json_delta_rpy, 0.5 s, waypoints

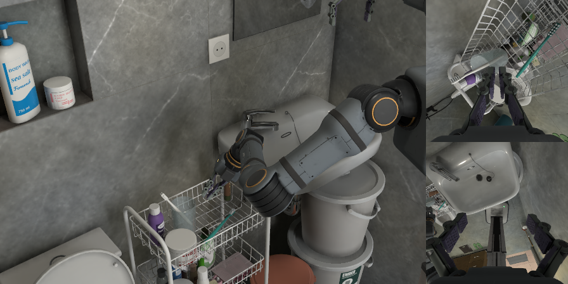R 606 13 1316, 0 0 -100, 0 -100 0, 106. L 409 530 899, 20 51 -84, -30 -78 -55, 7. Camera -830 784 1874, 83 -18 -53, -23 -97 -3

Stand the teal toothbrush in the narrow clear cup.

{"right": {"position": {"x": 0.8, "y": -0.1, "z": -0.5}, "rotation": {"roll": 0.0, "pitch": 0.1, "yaw": 0.0}}, "left": {"position": {"x": -4.2, "y": -33.9, "z": -22.1}, "rotation": {"roll": -24.6, "pitch": 22.7, "yaw": -23.6}, "grip": 0.26}}
